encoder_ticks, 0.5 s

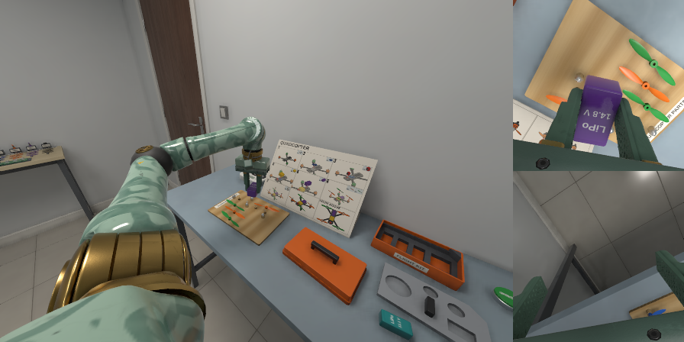R joints 148 81 -133 125 -117 107 -173, 398 -380 137, 0 0 -100, 0 100 0, 110. L joints -11 91 33 96 135 -123 90, 415 549 166, 1 0 -100, -64 76 -1, 33. Torso joints 236. Base. Head 60 26. Camera 157 79 501, 45 78 -44, 86 -50 0
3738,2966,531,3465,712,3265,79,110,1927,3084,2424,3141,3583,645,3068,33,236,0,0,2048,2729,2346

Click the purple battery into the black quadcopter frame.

3738,2966,531,3465,712,3265,79,110,1942,3096,2427,3144,3623,607,3151,0,236,0,0,2048,2728,2347
